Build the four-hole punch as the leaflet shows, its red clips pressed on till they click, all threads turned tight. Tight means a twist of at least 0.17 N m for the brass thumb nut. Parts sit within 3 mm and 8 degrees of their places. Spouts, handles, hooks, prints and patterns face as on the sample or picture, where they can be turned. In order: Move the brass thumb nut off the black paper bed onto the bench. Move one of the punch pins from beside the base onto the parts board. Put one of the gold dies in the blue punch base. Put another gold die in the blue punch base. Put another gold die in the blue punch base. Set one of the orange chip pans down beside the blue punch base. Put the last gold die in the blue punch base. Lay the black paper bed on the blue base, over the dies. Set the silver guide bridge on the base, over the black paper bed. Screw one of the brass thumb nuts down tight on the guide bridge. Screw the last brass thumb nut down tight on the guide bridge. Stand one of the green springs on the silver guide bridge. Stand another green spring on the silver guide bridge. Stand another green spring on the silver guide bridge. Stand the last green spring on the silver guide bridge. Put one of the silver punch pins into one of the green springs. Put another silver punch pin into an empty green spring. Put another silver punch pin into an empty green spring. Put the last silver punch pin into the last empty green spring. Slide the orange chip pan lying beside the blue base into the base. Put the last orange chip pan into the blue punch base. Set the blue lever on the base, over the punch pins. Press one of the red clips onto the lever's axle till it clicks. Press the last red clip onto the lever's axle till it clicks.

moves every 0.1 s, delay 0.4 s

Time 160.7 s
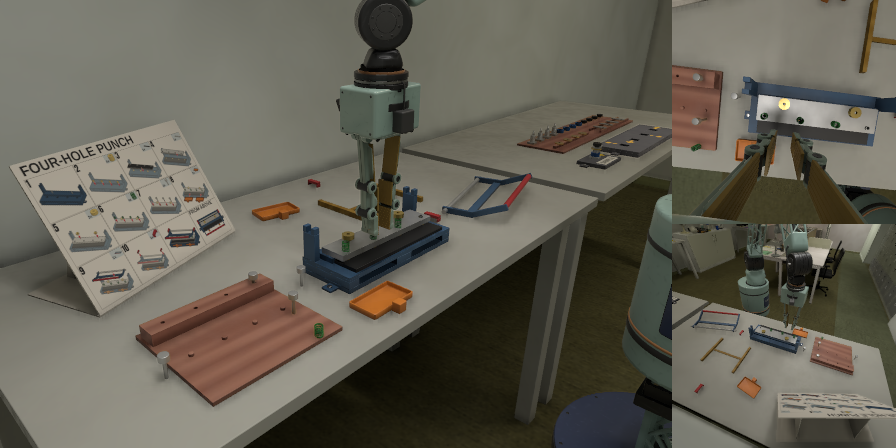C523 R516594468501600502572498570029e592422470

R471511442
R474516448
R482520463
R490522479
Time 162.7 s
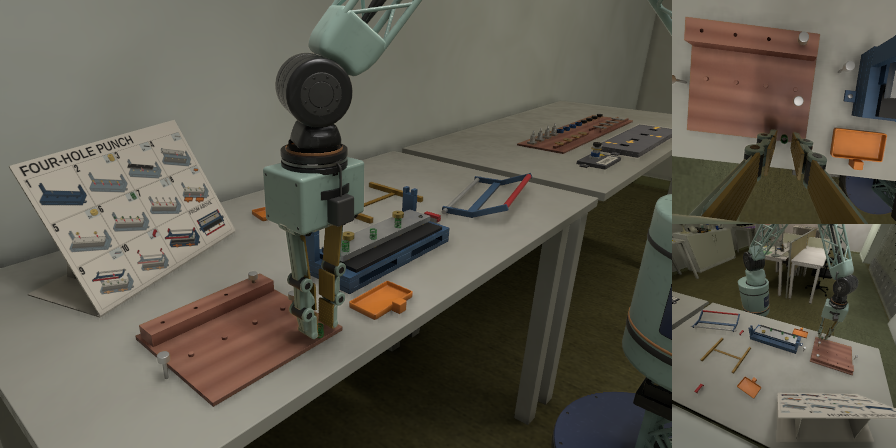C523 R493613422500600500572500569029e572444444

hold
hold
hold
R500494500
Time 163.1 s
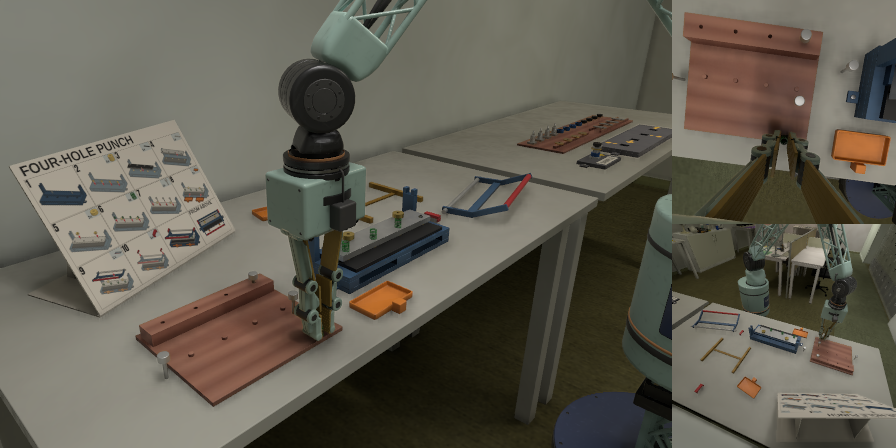C523 R493614422499600500571500571013e572444444

R500489500
R501485502
R504485507
R511482520
R519480533
R525483546
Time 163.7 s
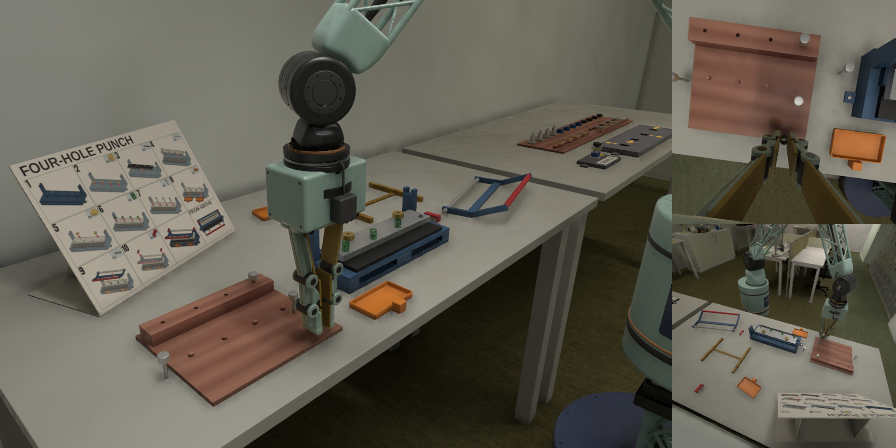C523 R493610423499600500571500571013e574442445

R529486552500500499500
R531489556
R532489556
R531490556
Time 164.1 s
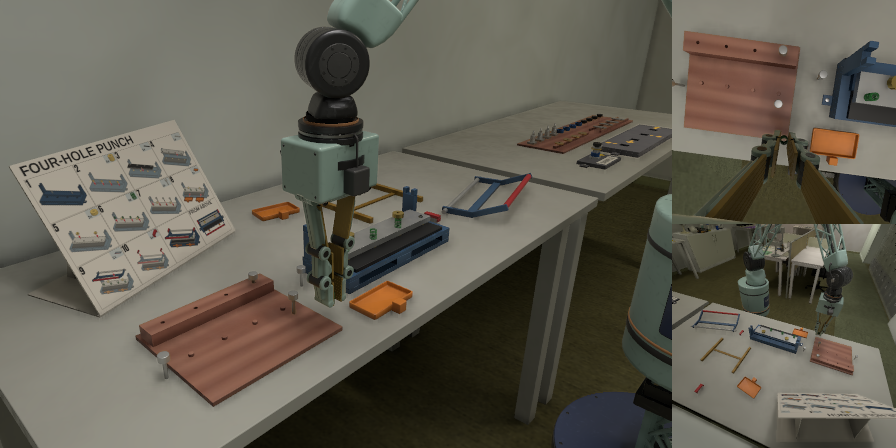C523 R501603435499600500571501571013e581433453

R531490556
R531491556
R532490556
R532490556
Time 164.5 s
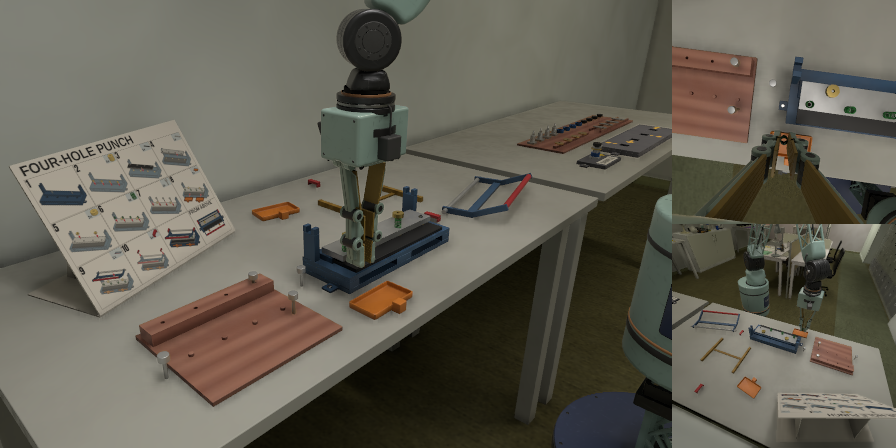C523 R514598459498600499571502571013e591423467

R531490556
R531491556
R531492555
R530498553
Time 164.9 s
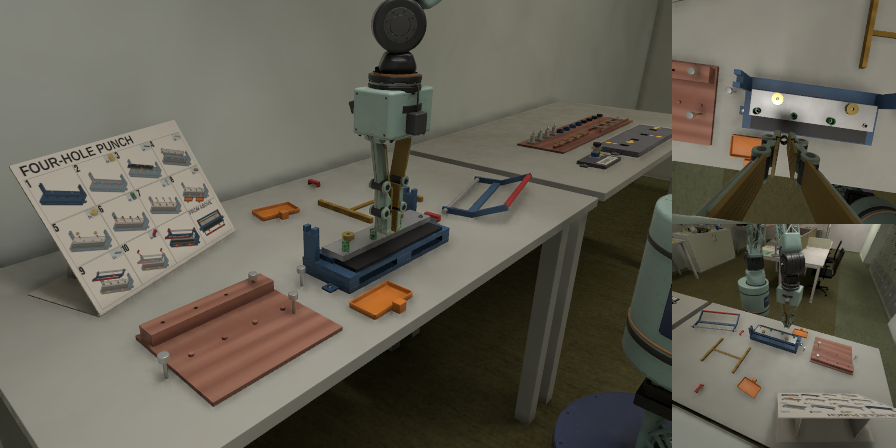C523 R528594482498600498571502571013e601416481

R526505547
R517512532
R510516517
R503516507
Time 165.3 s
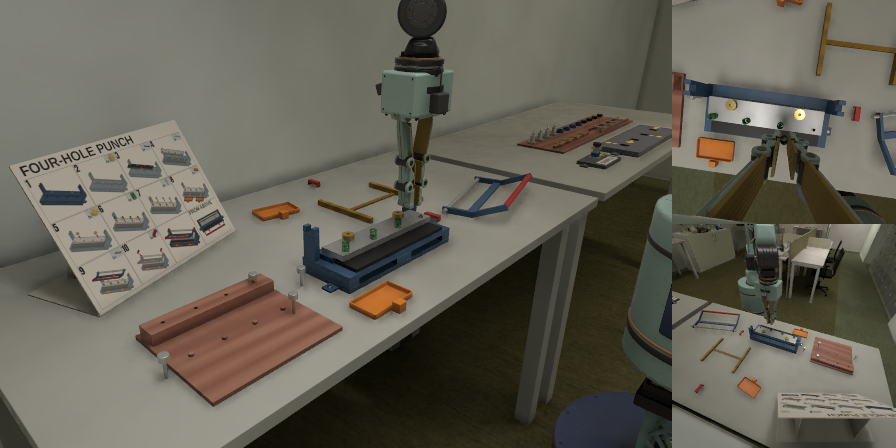C523 R541591505498600498571503571013e610411493

R500513502
R500506500
hold
R500500500
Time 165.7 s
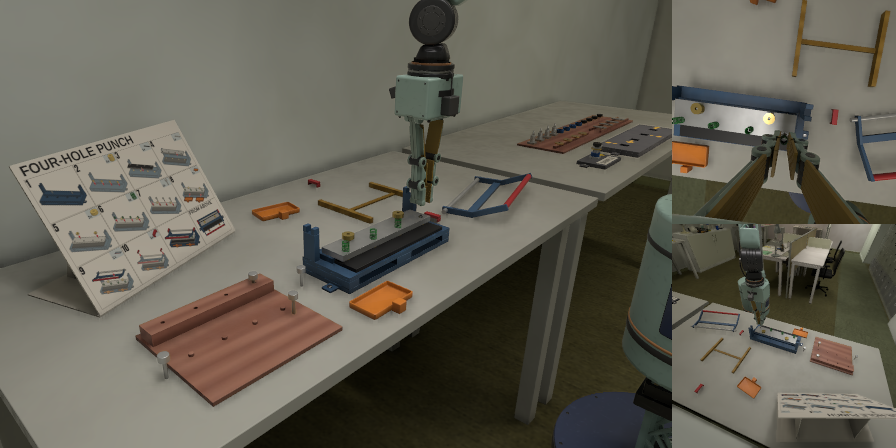C523 R546597514499600499571501571013e608413499

hold
hold
hold
R500502500
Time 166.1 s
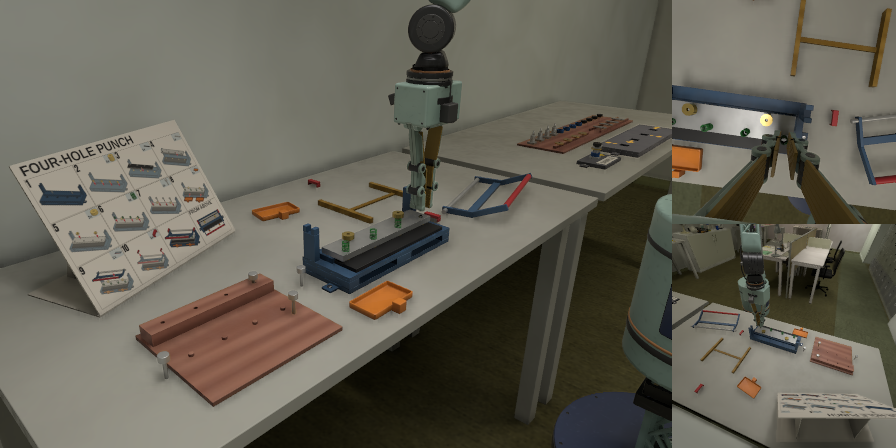C523 R546598514500600500571500571013e607414499

R501505499
R501506499
R500506500
R500505500
R500505500
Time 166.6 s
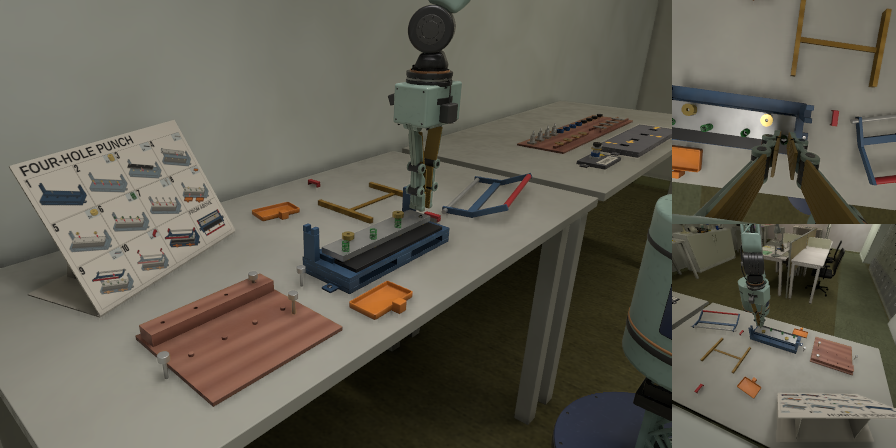C523 R546599514500600500571500571013e606414499

hold
R500501500
hold
hold
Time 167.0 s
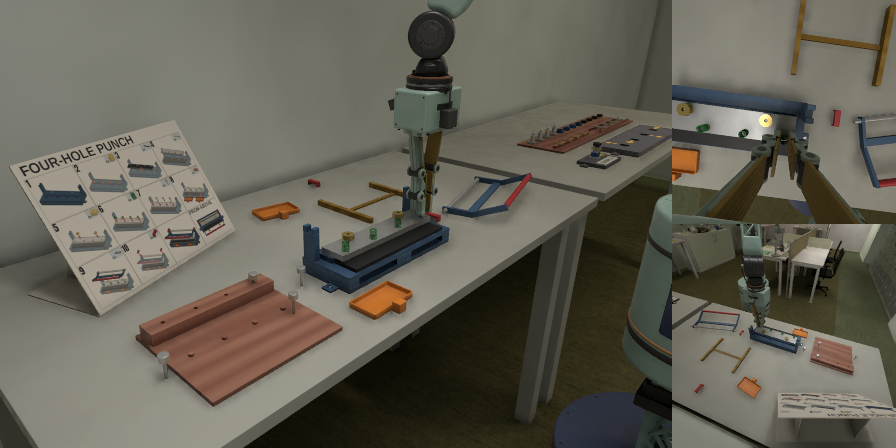C523 R546602514500600500571500571013e604415499

R500500500500501500509
R500500500500502500500
R500499500
R500497500500501500500
R500493500
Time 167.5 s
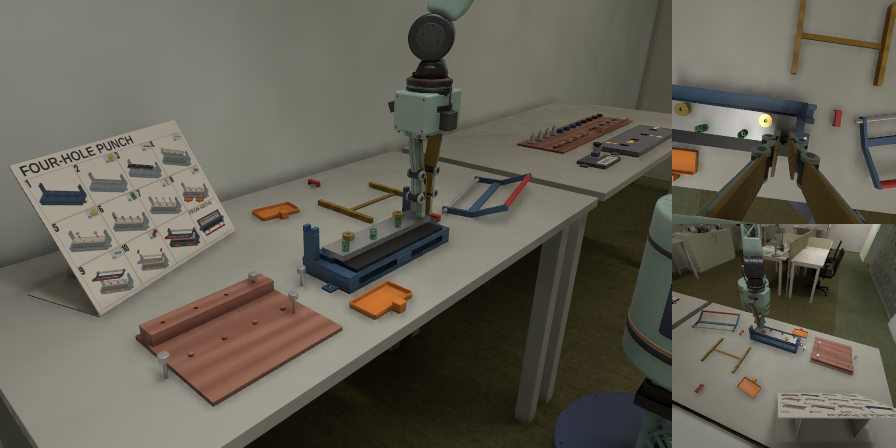C523 R546602514500600500571500571013e604416499

R500490500
R498487499
R495486496500501500500
R485484487500503500500
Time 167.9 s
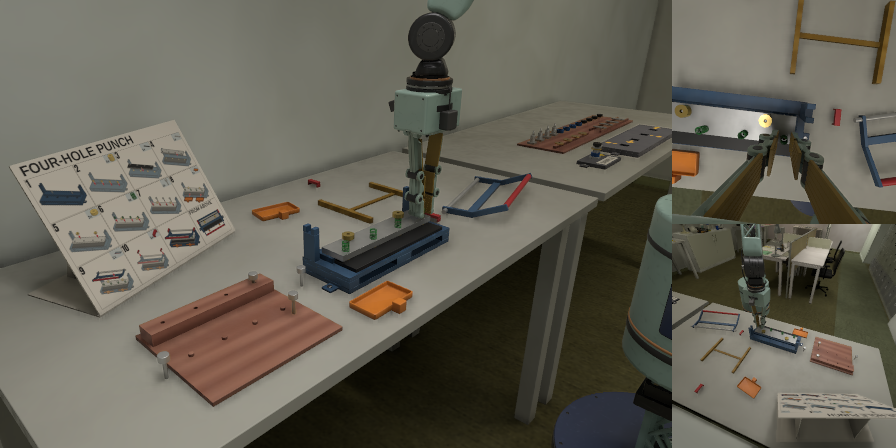C523 R546601514500600500572500569022e605415499

R473483478500505500508
R462486469500506499500
R455490463499507500500
R452493460499507500500
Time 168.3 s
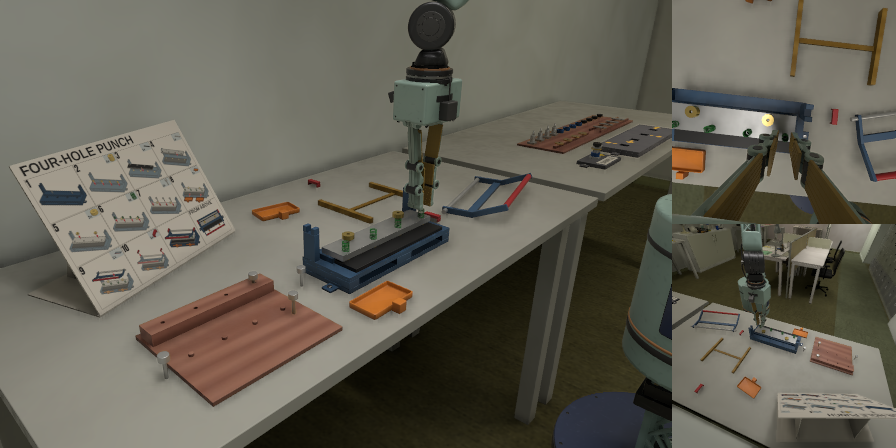C523 R545596513500600500573500568023e609412496

R453494460499507501500
R452494459499507501500
R452494460499507501500
R451495460499506502500
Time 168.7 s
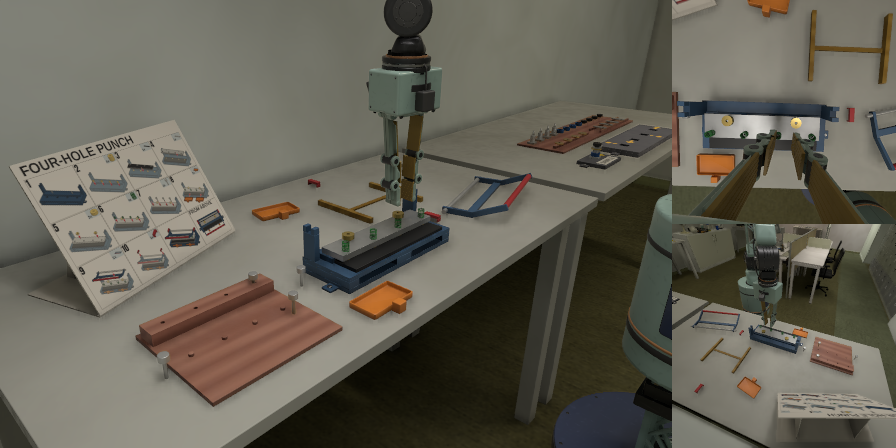C523 R528590499501600501579499561030e602416488

R452497460498506502500
R454503461498507502500
R456512464499507502500
R466526472499506502500
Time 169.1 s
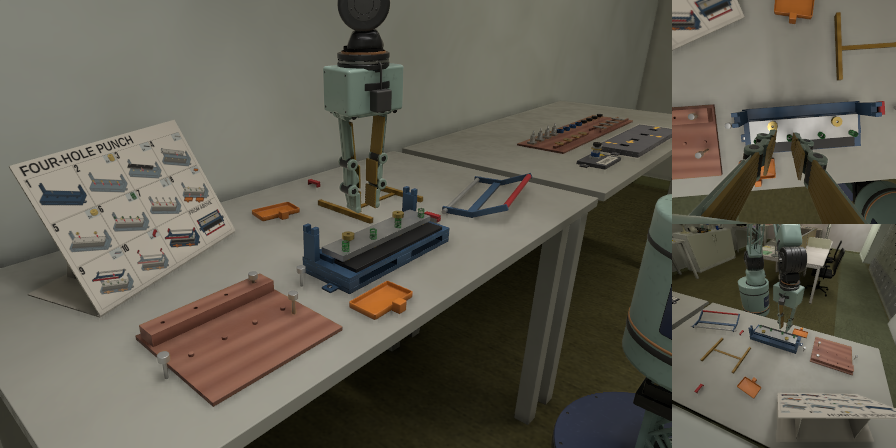C523 R508587483502600501585498552030e591422478

R477535481499505502500
R488535491498504503500
R495526496498503503500
R499517501
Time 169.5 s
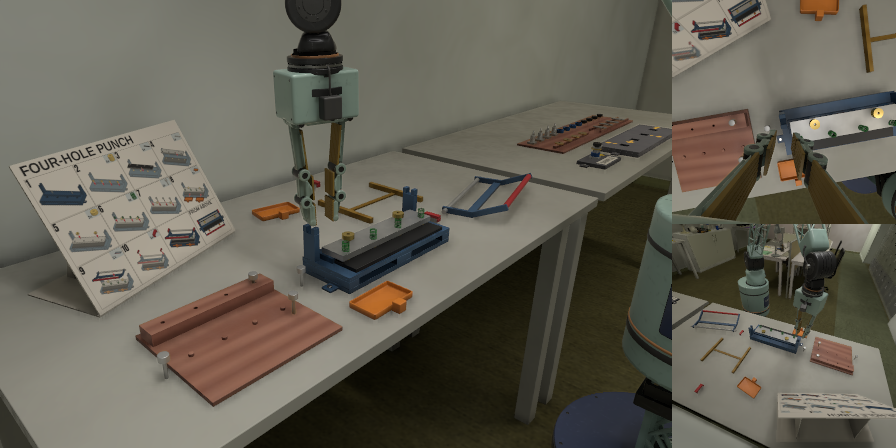C523 R489589467502600501590498544030e579433470

R500512501
R501506500500500501500
hold
hold
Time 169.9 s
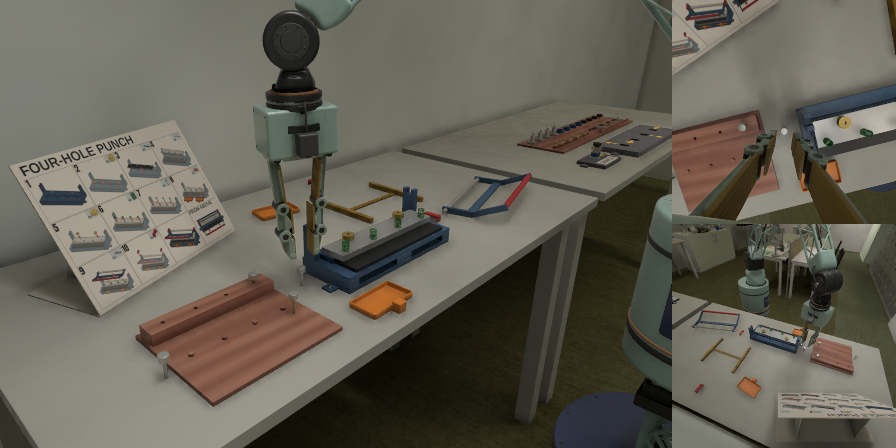C523 R485602463501600500592499539031e572440469

hold
R499504501500501500500
R499507501500502500500
R500511501500502500500
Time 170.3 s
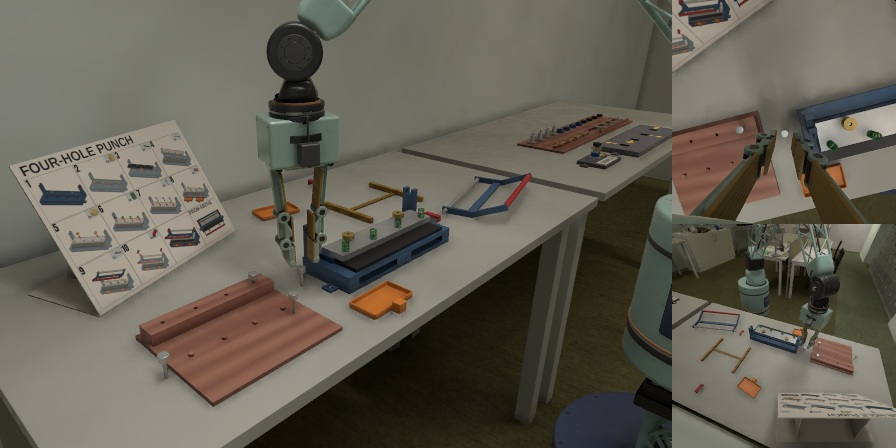C523 R485604463500600500592500539031e572440469

R501512500
R500511500500501500500
R500509500500500500481
R500504500500499500500
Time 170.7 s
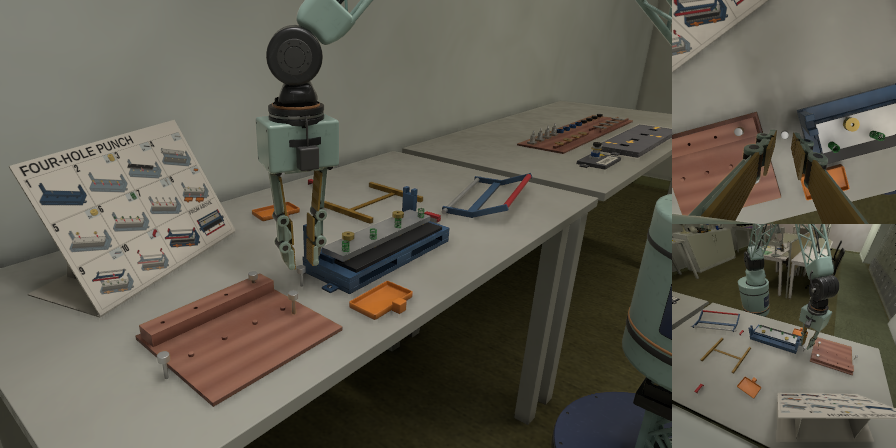C523 R485606463500600500593500537031e571441469

R500502500500498500500
R500500500500498500500
hold
hold
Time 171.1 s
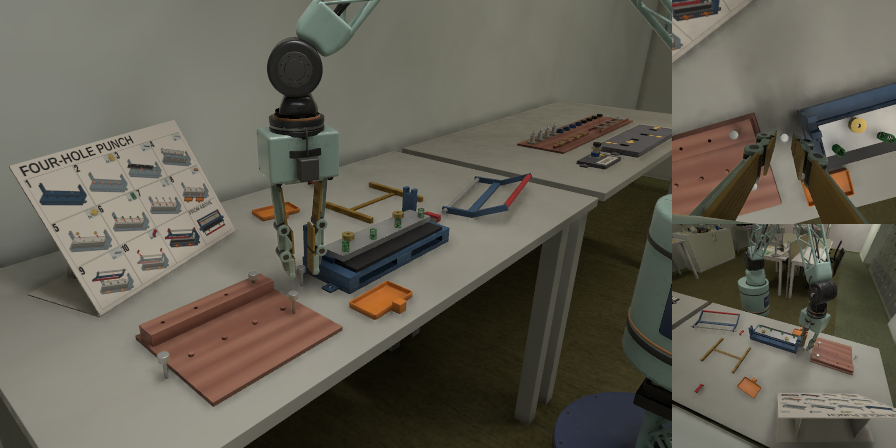C523 R485610463500600500593500537025e569443469

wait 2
R500495500
R500489500
R500485500500499500500
R500482500500497500500
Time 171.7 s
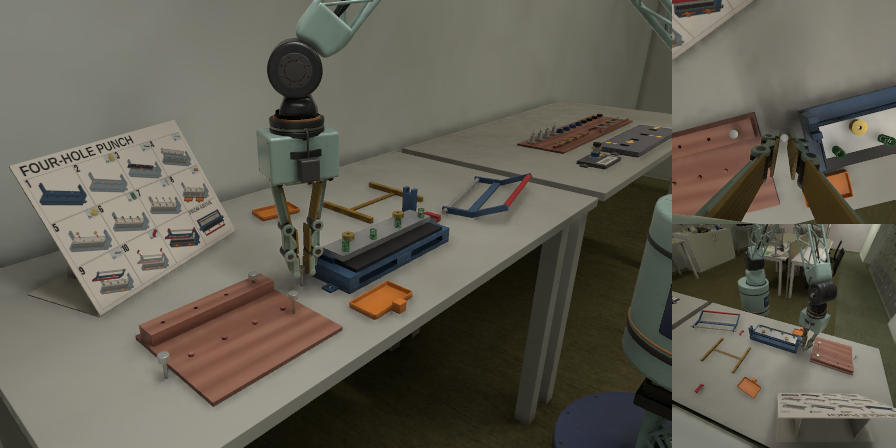C523 R485610463500600500592500538015e569443469

R501472501500495500500
R503460502500493500500
R509449506500492499500
R516446510500491499500
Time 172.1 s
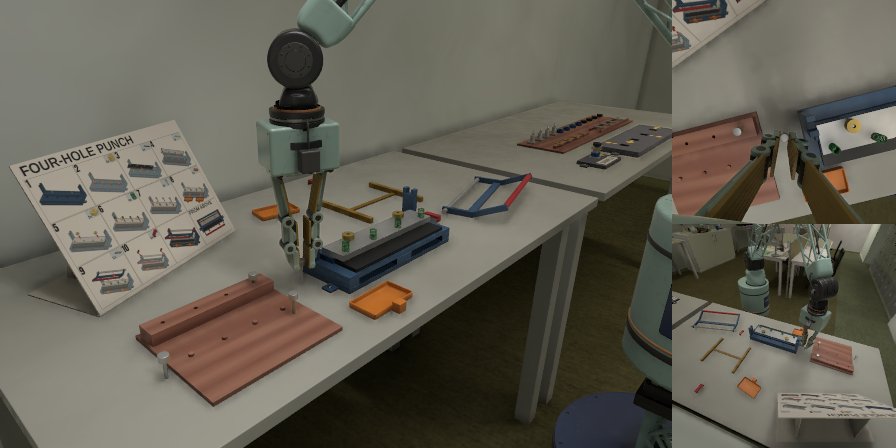C523 R485605463500600500592500540015e572440469

R526456517500490499500
R535473522500490499500
R542493528500490498500
R548506531500490498500
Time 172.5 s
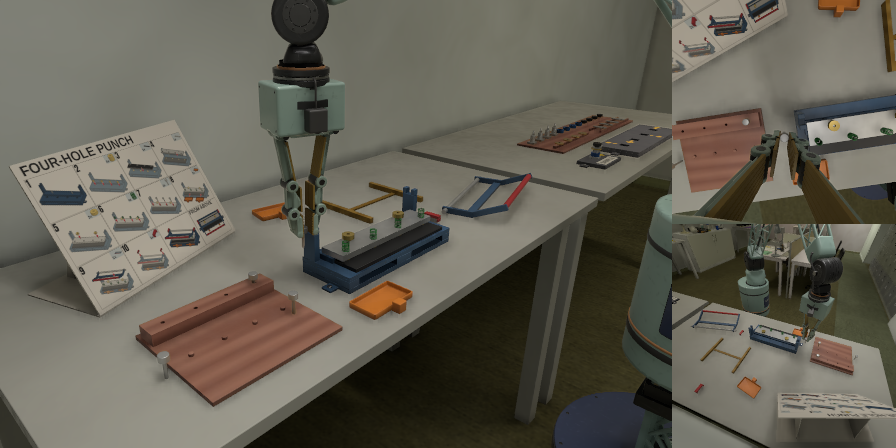C523 R488585466499600500586501551015e583429471

R547514531500491498500
R543515528501491498500
R530515520501493498500
R518514512501496498500
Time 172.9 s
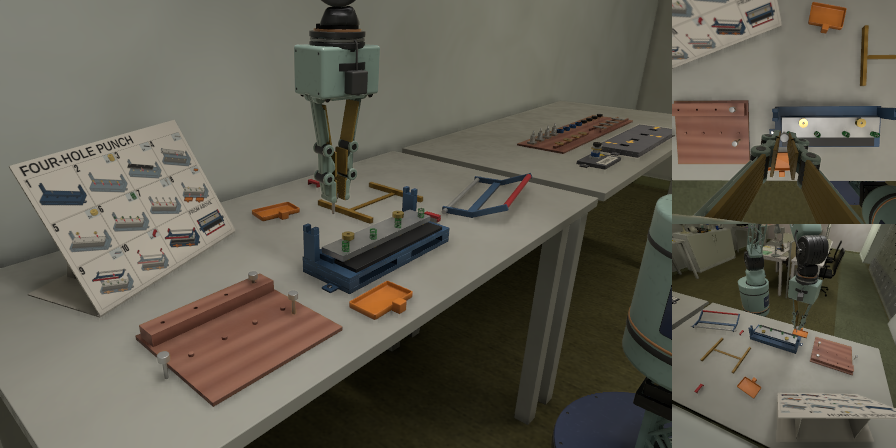C523 R505580476499600499578502563015e597419477

R508512505502498498500
R502510501
R500506500
R500502500500500500500
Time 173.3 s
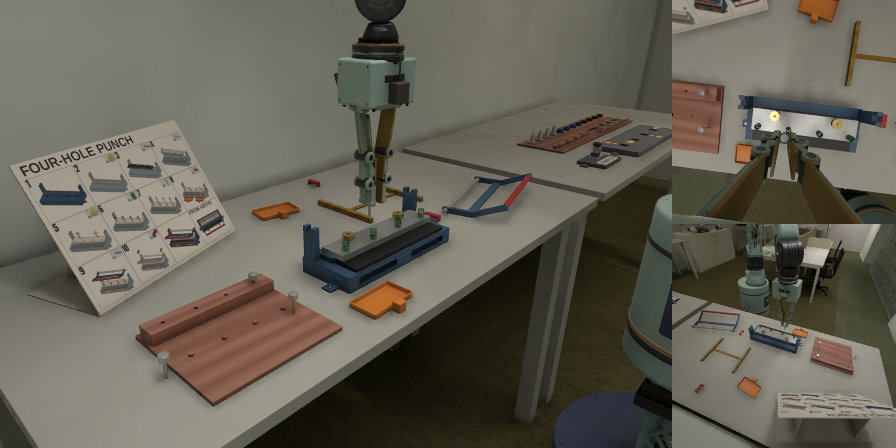C523 R519586485499600499571502570015e601416482

hold
hold
R500505501
R500510500
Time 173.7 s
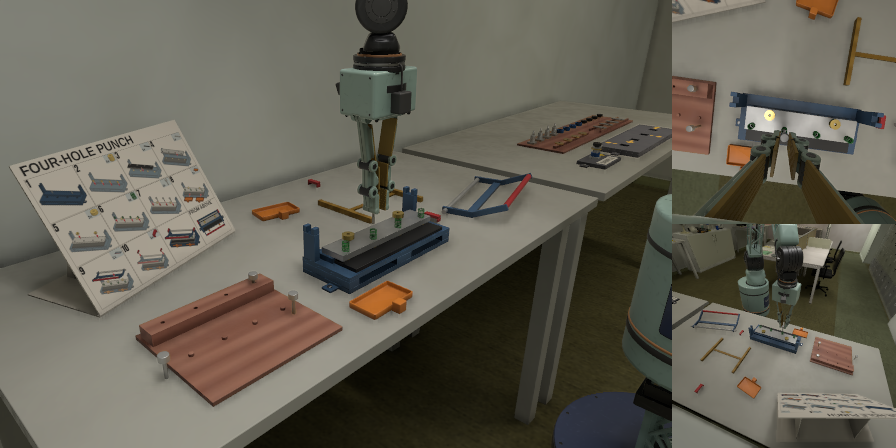C523 R520588486500600500570500571015e599417481

R500515500
R500516500
R500515500
R500512500
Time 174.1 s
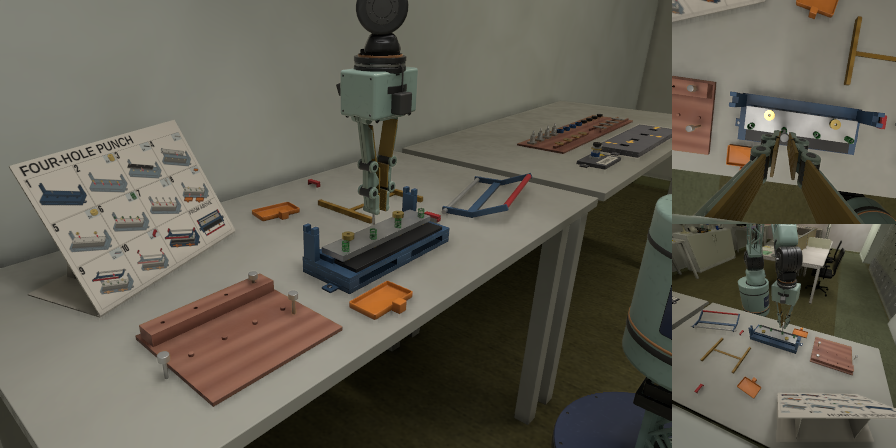C523 R520590486500600500570500571015e598418482

R500509500
R500508500
R500505500
hold
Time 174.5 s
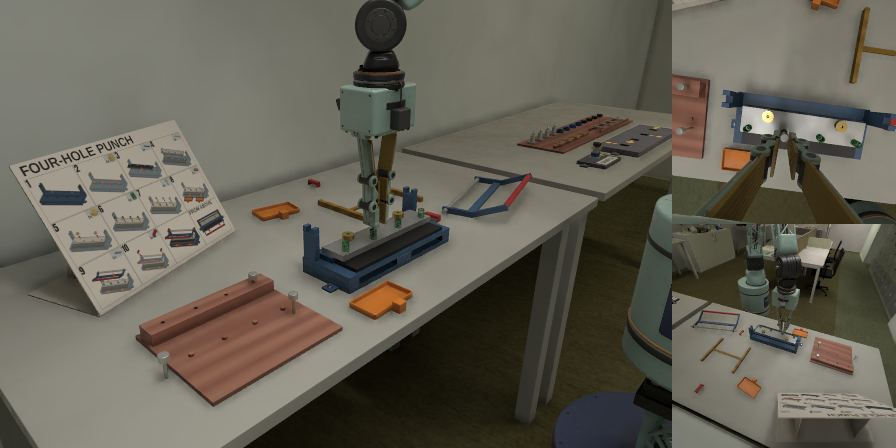C523 R520597486500600500570500571015e594421482

hold
hold
R500500500500502500510
R500500500500503500500
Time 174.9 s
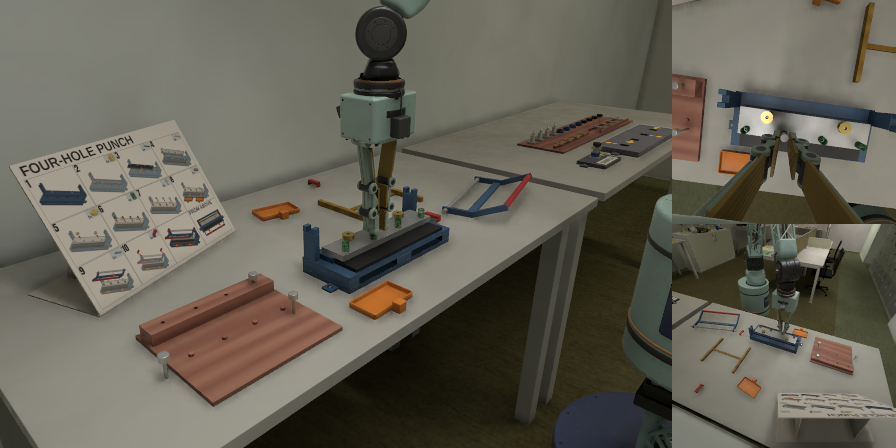C523 R520599486500600500570500571015e592422482

R500499500
R500497500
R500493500
R499489499
R497485496
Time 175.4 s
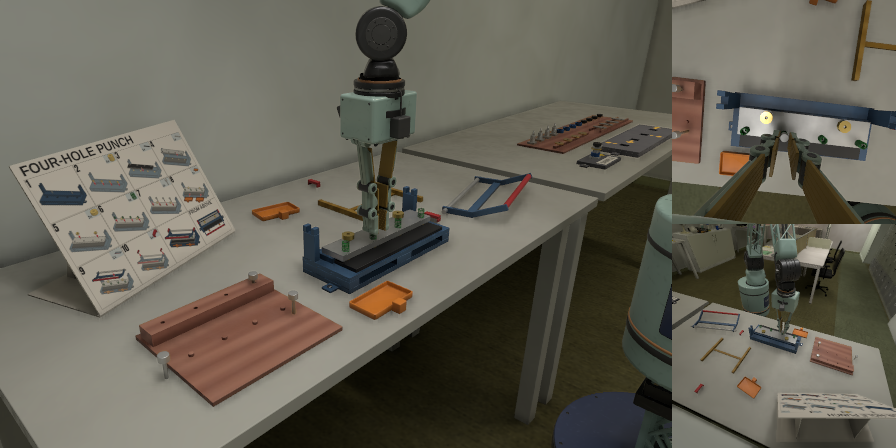C523 R520599486500600500572500569025e593422482

R493485491500500500505
R483489478
R472495463500499500500
R463502452
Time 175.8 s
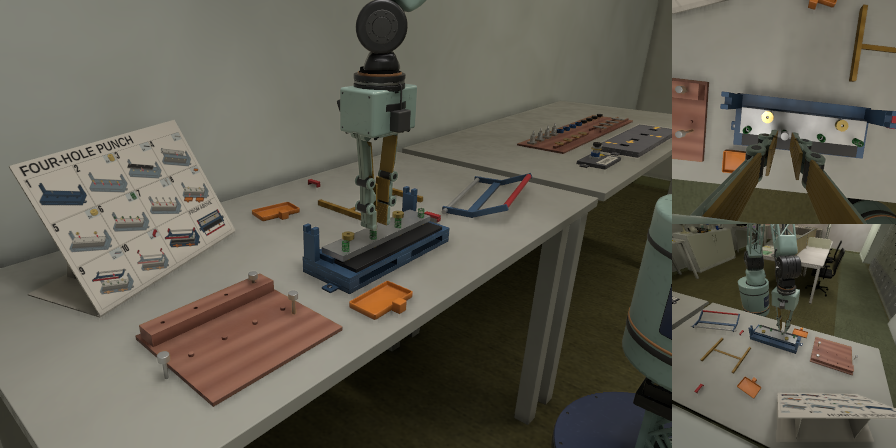C523 R519594485500600500572500569025e595420482

R460507448
R459509447499499500500
R459509446
R460511449
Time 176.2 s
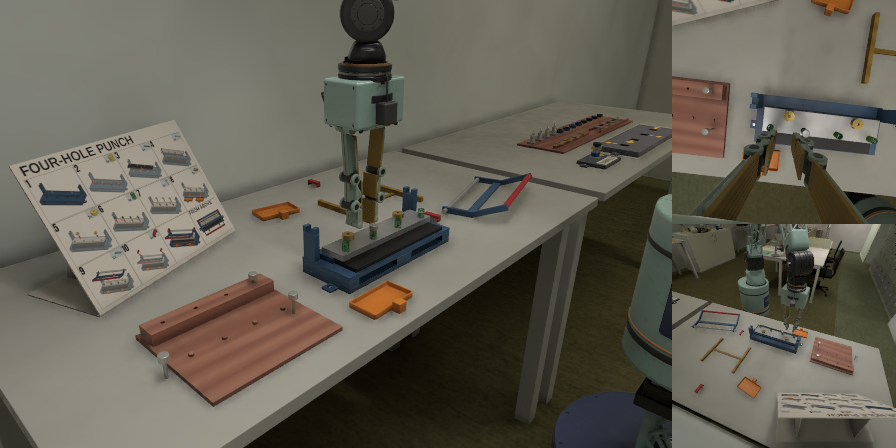C523 R508591471500600500572500570030e591423474

R463512453499499502500
R472514464
R482513476
R491512489
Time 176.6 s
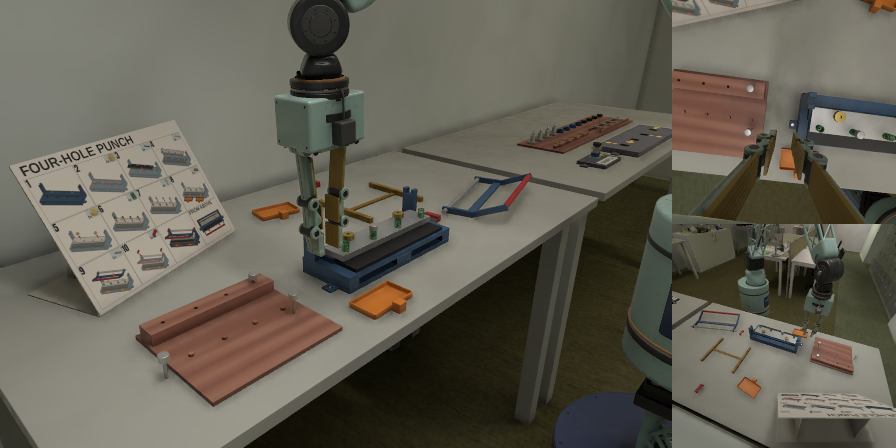C523 R491595449502600501571498570030e579434461

R497510497
R500506500
hold
hold
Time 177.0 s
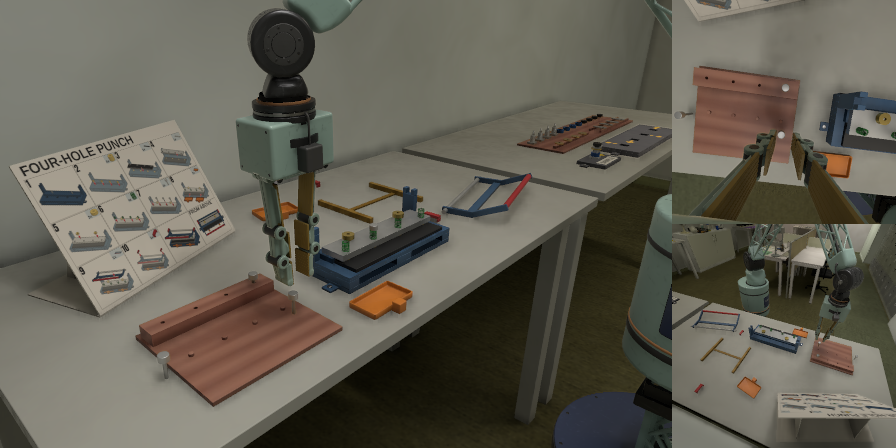C523 R483600438502600501571498571030e572442455

hold
R500503500499501500500
R499507500500502500500
R499511500500502500500
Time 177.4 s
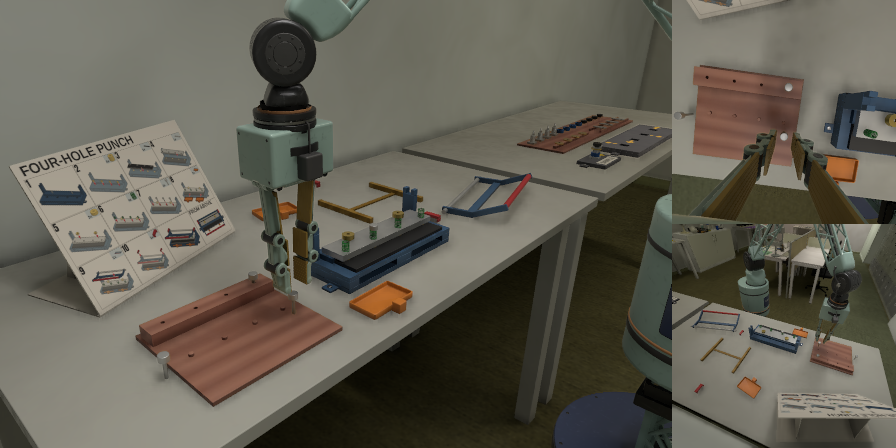C523 R482602438500600500571500571030e572442455

R500512499
R500511500
R500508500500500501481
R500504500500499501500
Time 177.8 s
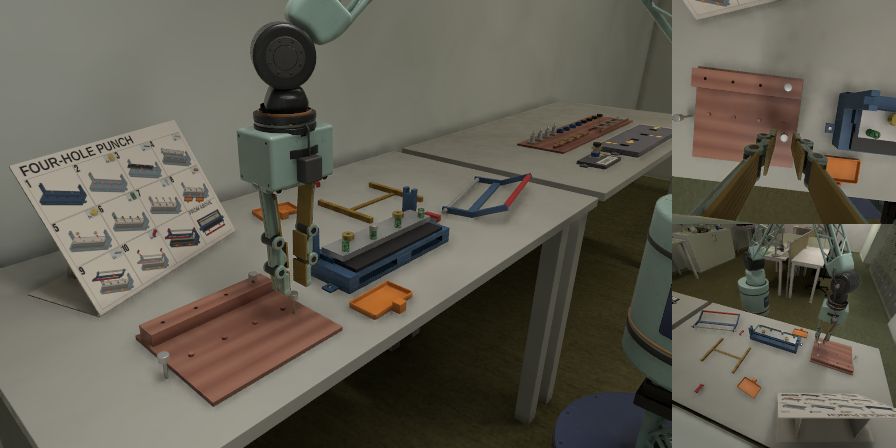C523 R482604438500600500572500569030e570443455

R501501500500497500500
R500500500
hold
hold
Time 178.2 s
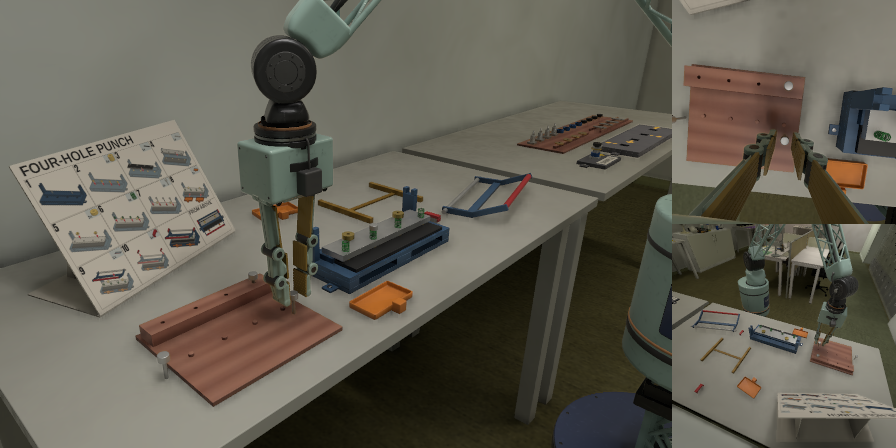C523 R482608438500600500572500569025e569445455

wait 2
R500495500
R500489501
R502484503
R504482507
